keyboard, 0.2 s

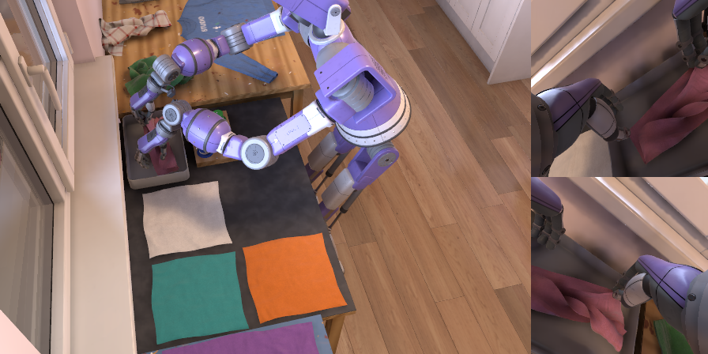R -420 1320 1310, 1 100 0, -96 1 -26, 0, tips 19 48 121, 22 59 127, 3 49 123, -13 48 122. L -374 1331 1147, 2 100 0, 96 -1 26, 36, tips 15 -21 125, 21 -72 125, 4 -72 125, -12 -73 121. Base. Camera 1392, 0 78 63, 100 1 0

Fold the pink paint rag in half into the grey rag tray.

R> r1
